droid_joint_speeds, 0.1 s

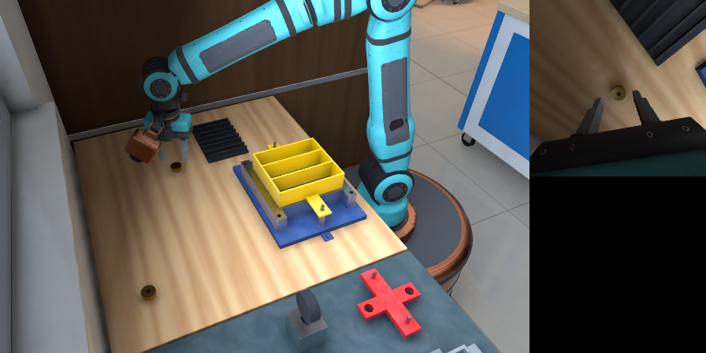R joints 33 6 106 0 67 -73, 595 -346 49, 0 0 -100, -65 76 0, 52. Camera 1054 467 765, -53 -54 -66, -71 70 0

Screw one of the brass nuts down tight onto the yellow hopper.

[-0.01, 0.03, 0.11, -0.01, -0.18, 0.05, 0.53]
